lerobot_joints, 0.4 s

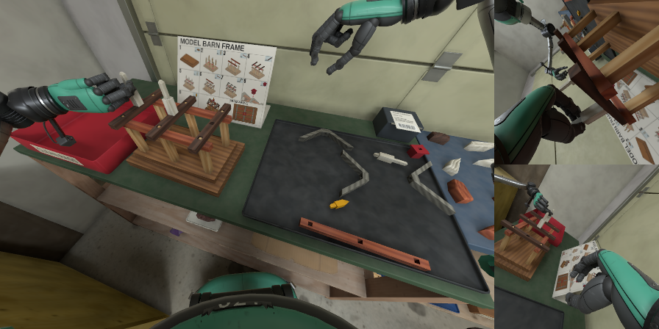R joints 66 54 -25 95 102 -79 -28, 534 -221 303, 18 30 -94, 47 81 35, 27, tips 15 26 125, 23 67 125, 6 68 125, -10 40 66, -21 39 60. L joints 33 49 -6 86 131 -68 -159, 588 269 236, 87 -50 0, 50 87 1, 5, tips 15 -37 125, 20 -57 127, 5 -58 125, -10 -40 67, -22 -39 59. Torso joints 243. Base. Camera 132 -9 449, 62 -6 -78, -9 -100 1
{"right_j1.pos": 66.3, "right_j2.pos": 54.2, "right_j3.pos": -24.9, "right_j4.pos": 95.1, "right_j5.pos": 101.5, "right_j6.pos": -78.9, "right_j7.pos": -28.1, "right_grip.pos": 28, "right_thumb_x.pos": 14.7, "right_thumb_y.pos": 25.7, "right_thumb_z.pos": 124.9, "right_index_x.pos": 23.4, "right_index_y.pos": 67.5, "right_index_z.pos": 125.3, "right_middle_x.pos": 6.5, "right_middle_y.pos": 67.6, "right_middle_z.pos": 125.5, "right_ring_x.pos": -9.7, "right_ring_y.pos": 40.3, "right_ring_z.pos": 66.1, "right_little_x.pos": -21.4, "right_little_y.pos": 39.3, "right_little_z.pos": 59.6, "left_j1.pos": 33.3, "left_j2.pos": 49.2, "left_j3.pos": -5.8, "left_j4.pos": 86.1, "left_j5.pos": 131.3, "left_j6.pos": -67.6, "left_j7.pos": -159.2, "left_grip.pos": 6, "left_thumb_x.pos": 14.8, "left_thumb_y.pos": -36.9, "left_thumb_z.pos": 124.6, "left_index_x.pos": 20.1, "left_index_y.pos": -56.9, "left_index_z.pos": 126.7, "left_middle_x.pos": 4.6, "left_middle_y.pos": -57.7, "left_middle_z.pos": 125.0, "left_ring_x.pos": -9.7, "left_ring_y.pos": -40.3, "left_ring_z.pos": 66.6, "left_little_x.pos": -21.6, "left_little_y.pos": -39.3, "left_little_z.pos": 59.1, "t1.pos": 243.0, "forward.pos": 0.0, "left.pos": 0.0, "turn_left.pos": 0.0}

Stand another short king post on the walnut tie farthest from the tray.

{"right_j1.pos": 66.4, "right_j2.pos": 54.2, "right_j3.pos": -24.9, "right_j4.pos": 95.0, "right_j5.pos": 101.5, "right_j6.pos": -79.0, "right_j7.pos": -28.0, "right_grip.pos": 28, "right_thumb_x.pos": 14.7, "right_thumb_y.pos": 25.7, "right_thumb_z.pos": 125.1, "right_index_x.pos": 23.4, "right_index_y.pos": 67.2, "right_index_z.pos": 125.8, "right_middle_x.pos": 6.5, "right_middle_y.pos": 67.5, "right_middle_z.pos": 125.5, "right_ring_x.pos": -9.8, "right_ring_y.pos": 40.4, "right_ring_z.pos": 66.0, "right_little_x.pos": -21.2, "right_little_y.pos": 39.3, "right_little_z.pos": 59.7, "left_j1.pos": 33.4, "left_j2.pos": 49.4, "left_j3.pos": -5.7, "left_j4.pos": 86.5, "left_j5.pos": 130.8, "left_j6.pos": -68.1, "left_j7.pos": -158.6, "left_grip.pos": 11, "left_thumb_x.pos": 14.6, "left_thumb_y.pos": -33.4, "left_thumb_z.pos": 124.9, "left_index_x.pos": 19.9, "left_index_y.pos": -59.5, "left_index_z.pos": 126.8, "left_middle_x.pos": 3.8, "left_middle_y.pos": -60.7, "left_middle_z.pos": 125.1, "left_ring_x.pos": -9.7, "left_ring_y.pos": -40.4, "left_ring_z.pos": 66.7, "left_little_x.pos": -21.4, "left_little_y.pos": -39.3, "left_little_z.pos": 59.1, "t1.pos": 242.6, "forward.pos": -0.1, "left.pos": -0.1, "turn_left.pos": 0.0}
